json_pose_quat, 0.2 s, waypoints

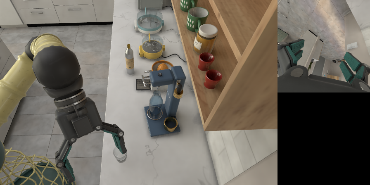R 420 -640 621, -22 -58 -78, 96 -28 -6, 112. Camera 385 -812 1082, 43 42 -80, 68 -73 -1
{"arm": {"position": [0.420, -0.640, 0.621], "rotation": [0.175, 0.749, 0.574, -0.280], "gripper": 0.112}}

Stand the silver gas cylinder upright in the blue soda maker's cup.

{"arm": {"position": [0.427, -0.657, 0.597], "rotation": [0.184, 0.741, 0.596, -0.247]}}
